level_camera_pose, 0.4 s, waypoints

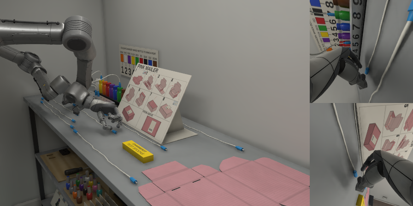R -182 485 1287, 45 65 -62, 81 0 59, 10, tips 17 32 122, 18 70 123, 7 47 80, -11 43 71. L -466 486 1719, -42 64 64, -84 0 -54, 11, tips 17 -31 122, 18 -70 124, 7 -47 80, -11 -43 71. Base. Camera 1361, 0 28 96, 100 1 0
R455621572545565438581500559010t500500500i500500500m500500500r500500500 L383621680458564564416500446011t500500500i500500500m500500500r500500500 B500500500

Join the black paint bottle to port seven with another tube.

R454627571552551432579500561011t500501500 L383627680453551572416500446011r500500499
